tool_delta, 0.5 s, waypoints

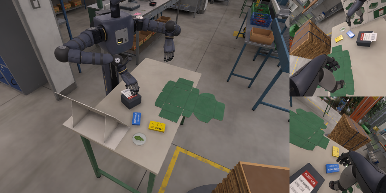R -57 725 855, 0 100 0, 81 0 -59, 65, tips 15 6 124, 21 87 125, 4 87 126, -13 88 122, -28 89 109. L 181 614 1118, 0 97 24, -2 -24 97, 39, tips 15 -20 124, 21 -74 125, 4 -73 125, -13 -73 122, -27 -75 110. Base. Camera 1721, 3 68 74, 100 -4 0

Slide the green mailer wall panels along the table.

R499500500500500500501t500500500i500500500m500500500r500500500 L501500499500500500499t500501500i500499500m500500500r500500500l500500500 B500500609
